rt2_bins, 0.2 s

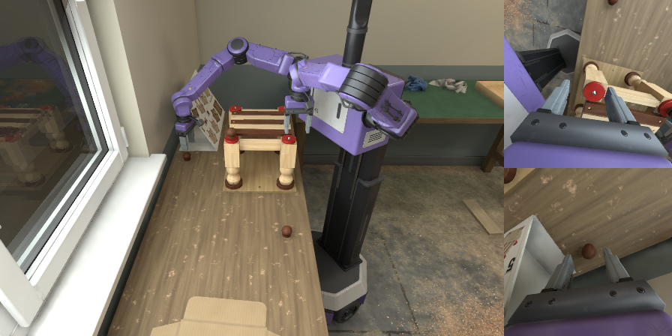R 527 -452 95, -1 0 -100, 74 68 -1, 56. L 238 -27 301, 1 1 -100, 89 -46 0, 66. Base. Camera 893 802 897, -39 -70 -60, -87 49 0

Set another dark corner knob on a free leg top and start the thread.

0 133 122 121 129 128 131 103 128 128 128 128 128 128 75 128 128 128
